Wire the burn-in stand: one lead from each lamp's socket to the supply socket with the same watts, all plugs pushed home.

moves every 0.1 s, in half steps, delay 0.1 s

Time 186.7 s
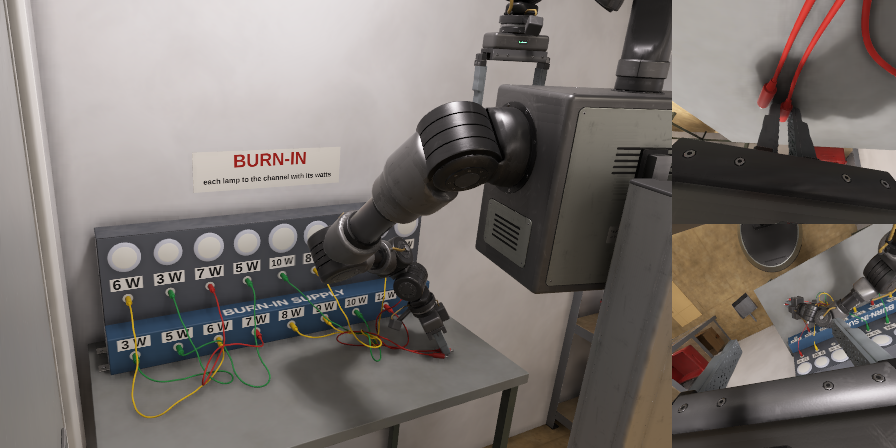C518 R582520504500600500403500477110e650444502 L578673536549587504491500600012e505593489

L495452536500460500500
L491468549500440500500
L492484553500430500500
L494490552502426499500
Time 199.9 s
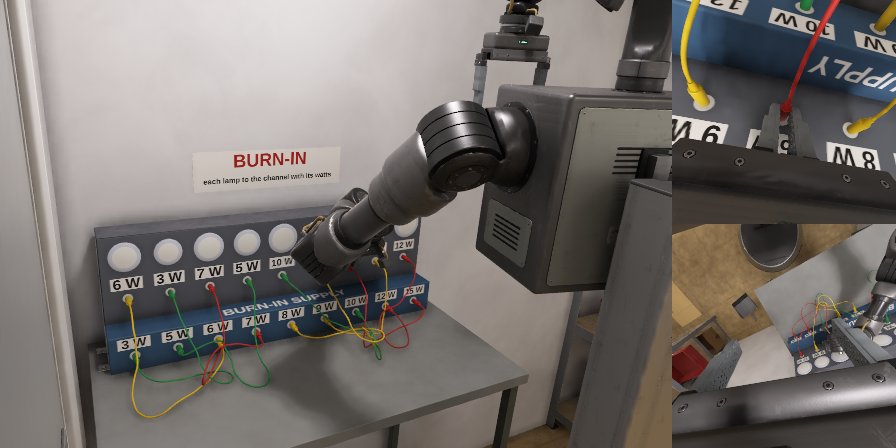C518 R582520504500600500403500477110e650444502 L515638579473582551411499454021e499592485

L502500499500500500539
hold
hold
L502496496
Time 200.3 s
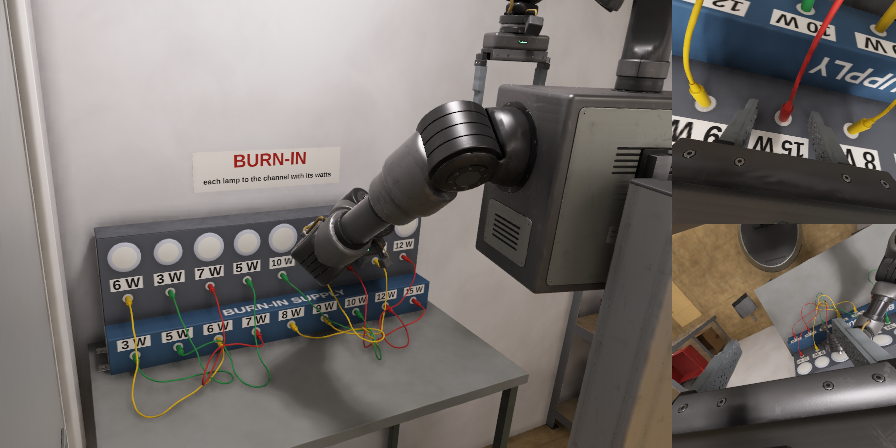C518 R582520504500600500403500477110e650444502 L515638578473582551411499454060e499592485

L510478480503500500500
L523460458508500504500
L539458424520500510500e490532443
L550462399529500516500e452510431
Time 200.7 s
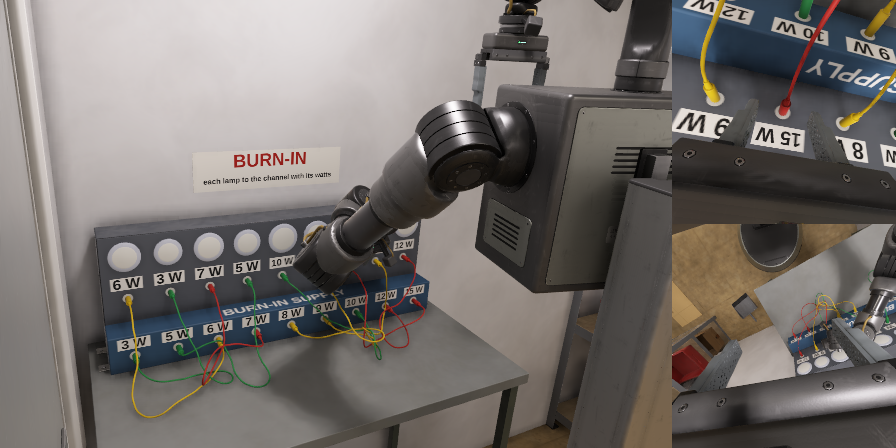C518 R582520505500600500403500477110e650444502 L519632571471578556411499454060e499597479

L552448395535500517500
L545426407533500515500
L531416437526500511500
L520424463515500507500
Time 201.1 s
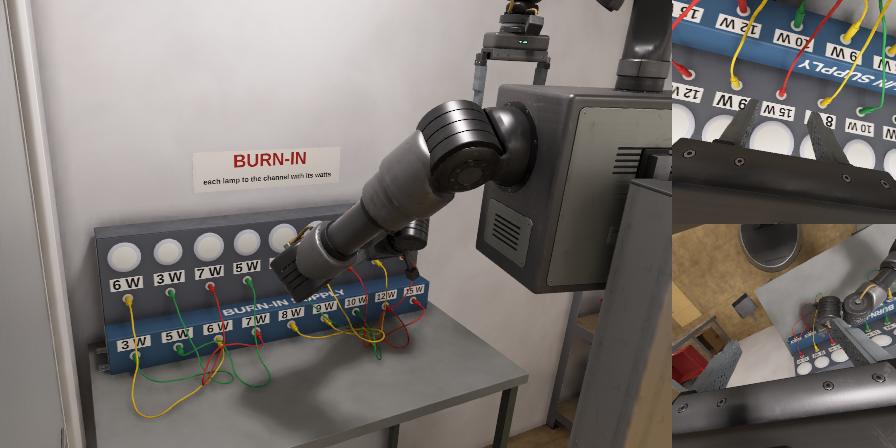C518 R582520504500600500403500477110e650444502 L527621553464562570411500455060e490595472

L509452486
L505480494502500503500
hold
hold
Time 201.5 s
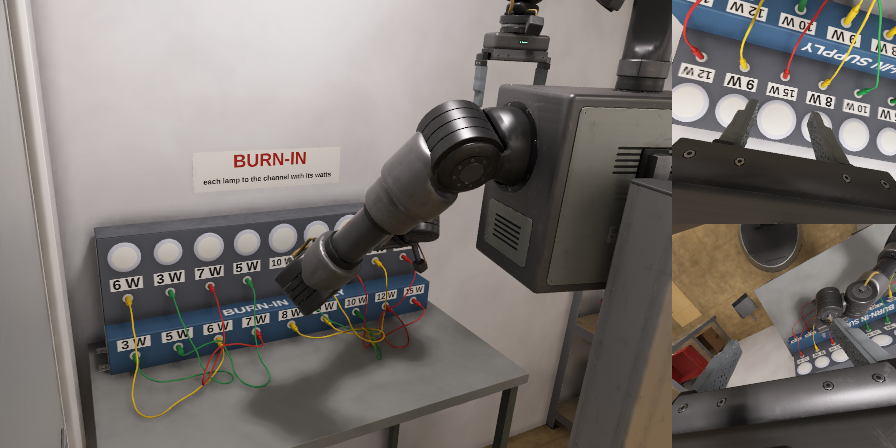C518 R582520504500600500403500477110e650444502 L529613550463558573411500455060e493599468

hold
hold
L500500500
hold
hold
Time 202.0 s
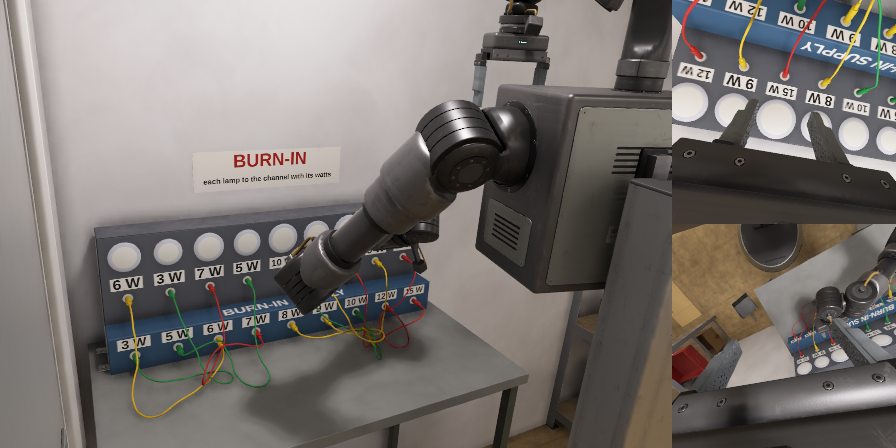C518 R582520504500600500403500477110e650444502 L529613550463557573411500455060e492599468

hold
hold
L500498500
hold
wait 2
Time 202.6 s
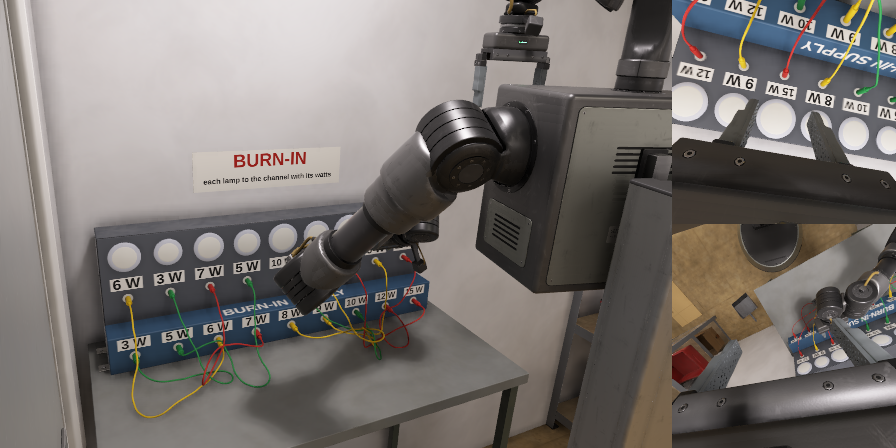C518 R582520504500600500403500477110e650444502 L529613550463557573411500455060e493599468

hold
hold
hold
hold
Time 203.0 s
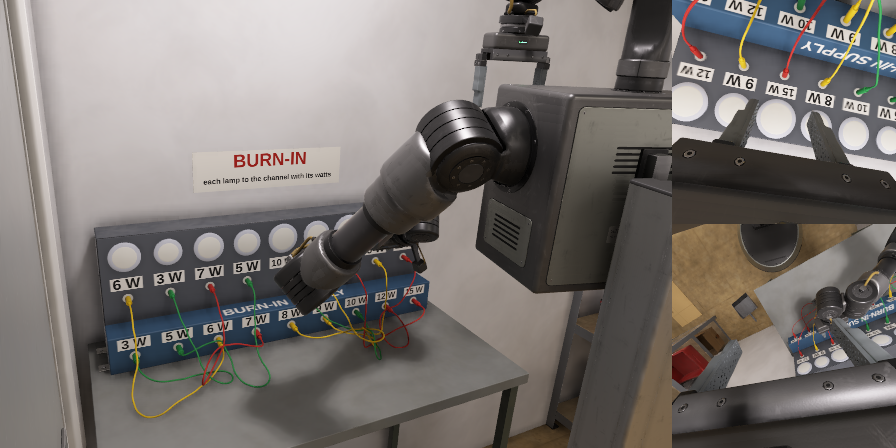C518 R582520504500600500403500477110e650444502 L529613550463557573411500455060e493599468

hold
hold
hold
hold
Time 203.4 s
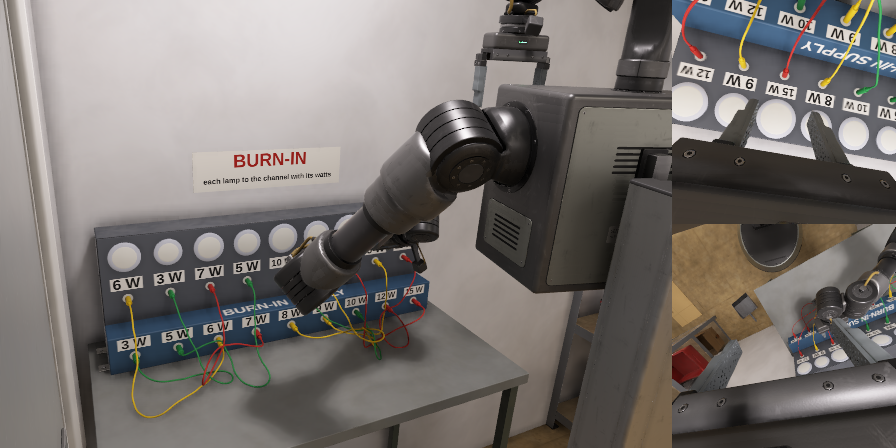C518 R582520504500600500403500477110e650444502 L529613550463557573411500455060e493599468

done
